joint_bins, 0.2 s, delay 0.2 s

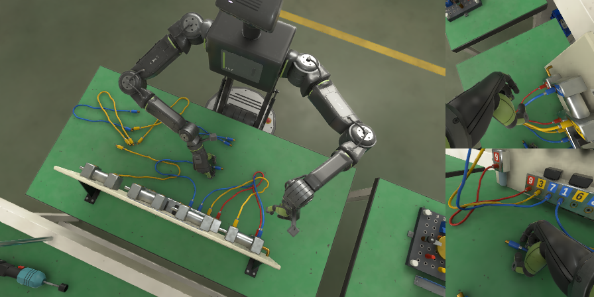R joints 71 33 -95 107 -139 40 -95, 454 41 850, -15 48 -86, 95 31 0, 14, tips 16 26 107, 17 68 108, 7 43 74, -10 40 66, -22 39 59. L joints 105 53 -87 83 -92 98 -48, 558 314 1082, 29 -53 -80, 5 -82 57, 15, tips 17 -26 106, 17 -68 107, 6 -44 74, -10 -41 66, -21 -39 59. Torso joints 400. Base. Camera 642 158 2110, -22 -9 -97, -39 92 0

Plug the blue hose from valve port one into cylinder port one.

128 128 128 128 128 128 128 38 128 128 128 128 128 128 128 128 128 128 128 128 128 128 128 128 128 128 128 128 128 128 39 128 128 128 128 128 128 128 128 128 128 128 128 128 128 128 128 128 128 128
